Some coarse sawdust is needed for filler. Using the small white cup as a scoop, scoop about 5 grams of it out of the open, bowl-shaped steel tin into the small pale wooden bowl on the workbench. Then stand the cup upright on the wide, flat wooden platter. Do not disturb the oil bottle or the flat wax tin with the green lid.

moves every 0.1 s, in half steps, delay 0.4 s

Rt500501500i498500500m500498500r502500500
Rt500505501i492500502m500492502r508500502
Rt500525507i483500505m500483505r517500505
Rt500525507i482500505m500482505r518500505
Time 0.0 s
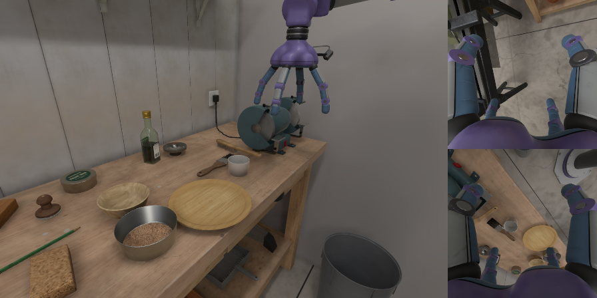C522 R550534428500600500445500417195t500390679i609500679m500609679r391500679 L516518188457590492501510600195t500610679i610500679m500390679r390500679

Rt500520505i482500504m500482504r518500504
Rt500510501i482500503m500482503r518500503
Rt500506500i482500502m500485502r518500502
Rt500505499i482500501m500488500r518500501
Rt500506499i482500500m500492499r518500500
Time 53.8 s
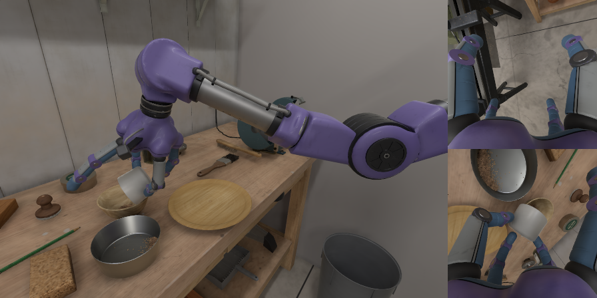C522 R453569365469595511448474581068t500462679i640500661m499550681r468500679 L516518188457590492501510600195t500610679i610500679m500390679r390500679

R533502471474526506500
R533504471474526506500
R531506472473526504500
R531506472473526504500
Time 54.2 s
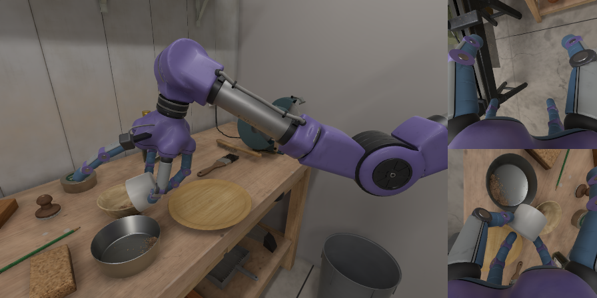C522 R460569358466594500467488593068t500462679i640500661m499550681r468500679 L516518188457590492501510600195t500610679i610500679m500390679r390500679

R531506472474526506500
R531506472476526505500
R531508472476526505500
R527508474476524505500
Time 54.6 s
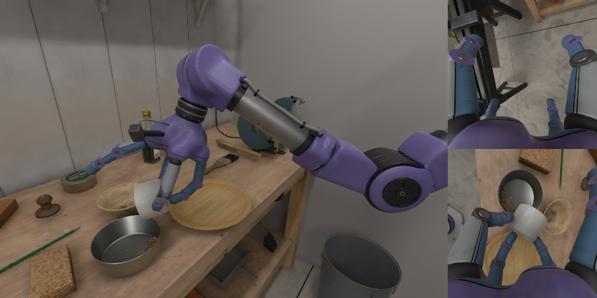C522 R467569352460591489486505599068t500462679i640500661m499550681r468500679 L516518188457590492501510600195t500610679i610500679m500390679r390500679

R519504484486514502500
R506500495494504501500
hold
hold
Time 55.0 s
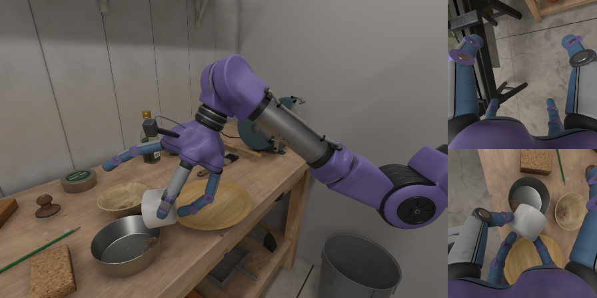C522 R473571346453587482505523597068t500462679i640500661m499550681r468500679 L516518188457590492501510600195t500610679i610500679m500390679r390500679

R481508493504496494500
R464518484507494488500
R457520479508494485500
R462518480507494488500
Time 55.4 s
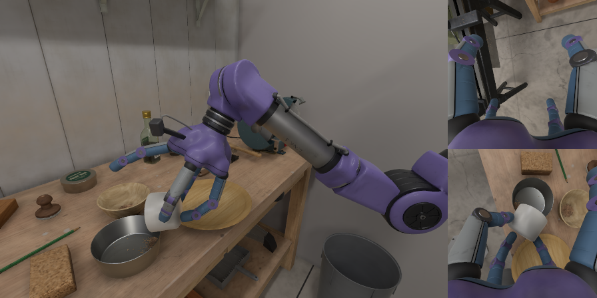C522 R474571345453586480507526596068t500462679i640500661m499550681r468500679 L516518188457590492501510600195t500610679i610500679m500390679r390500679

R479516488504496489500
R498512496503498492500
R519510502
R528508502500500504500
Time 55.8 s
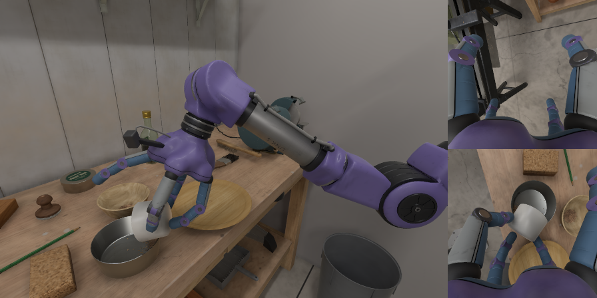C522 R466575341462591483504520598068t500462679i640500661m499550681r468500679 L516518188457590492501510600195t500610679i610500679m500390679r390500679

R529508501499500512500
R529508501498500519500
R529510501499500521500
R529510501499500521500
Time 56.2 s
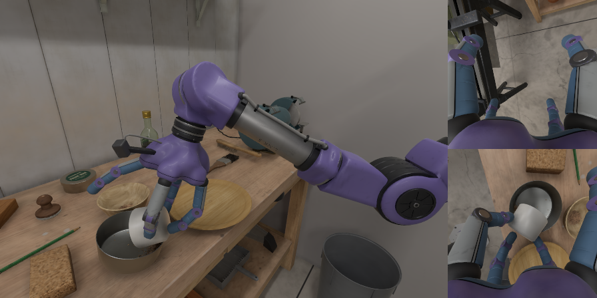C522 R468577341465592484504519598068t500462679i640500661m499550681r468500679 L516518188457590492501510600195t500610679i610500679m500390679r390500679

R529510501500500518500
R532514502500500518500
R532516502499500521500
R532518502497500521500
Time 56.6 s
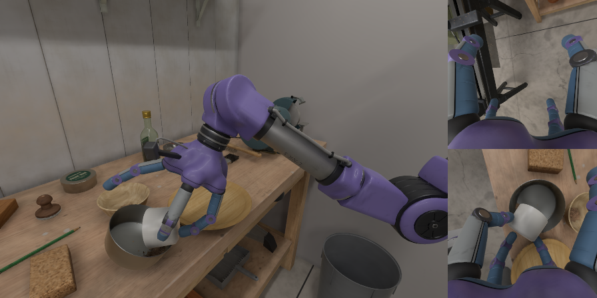C522 R474579341452586483501520598068t500462679i640500661m499550681r468500679 L516518188457590492501510600195t500610679i610500679m500390679r390500679

R527522501499500521500
R521524501500500518500
R515526499501500515500
R509524500499500512500
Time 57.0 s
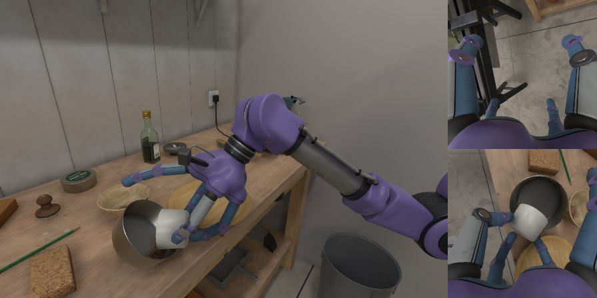C522 R481581342439577482498521598068t500462679i640500661m499550681r468500679 L516518188457590492501509600195t500610679i610500679m500390679r390500679

R506522499499500507500
R503518501500500504500
R504514500500500500500
R509510500500500496500
